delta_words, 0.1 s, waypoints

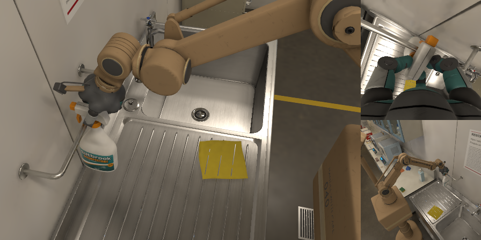R -213 660 565, -42 90 12, 23 -3 97, 27, tips 0 -28 118, 19 11 116, -19 11 116. Camera 1959, 0 78 63, 100 0 0

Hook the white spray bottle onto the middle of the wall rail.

R left 2 down 18 tipleft 2 close 15t500519486i497488494m503488494
